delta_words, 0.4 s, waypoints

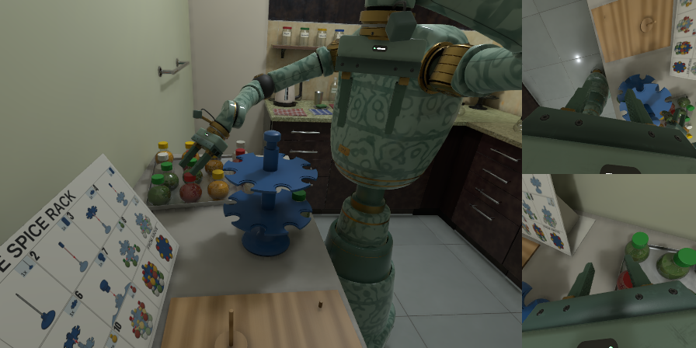R -197 368 814, -58 66 -48, -64 -1 77, 55. L 168 119 461, -1 100 0, -93 -1 37, 60. Base. Camera 510, 2 42 91, 100 -4 0

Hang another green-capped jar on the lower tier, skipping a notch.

R left 97 down 9 away 15 cw 10 L right 0 B500500500
